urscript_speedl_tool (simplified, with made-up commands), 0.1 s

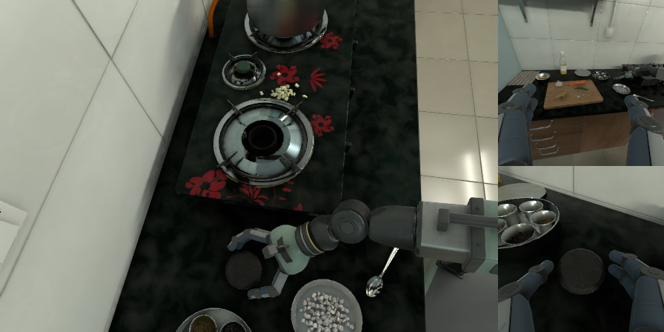R -72 694 102, -79 57 -22, -34 -11 93, 83, tips 0 -50 146, 12 50 147, -12 50 147. L 407 404 -462, -91 25 32, 34 0 94, 126, tips 0 75 145, 12 -74 147, -12 -74 147. Camera 728, -8 90 43, 100 9 0

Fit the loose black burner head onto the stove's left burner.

right: speedl(in_tool([-0.008, -0.002, 0.012, 0.00, 0.00, 0.00]), a=5)
right: rq_move(70)
right: set_thumb([0.000, 0.000, 0.000])
right: set_index([0.000, 0.000, 0.000])
right: set_middle([0.000, 0.000, 0.000])
left: speedl(in_tool([0.000, 0.000, 0.000, 0.00, 0.00, 0.00]), a=5)
left: rq_move(0)
left: set_thumb([0.000, 0.000, 0.000])
left: set_index([0.000, 0.000, 0.000])
left: set_middle([0.000, 0.000, 0.000])
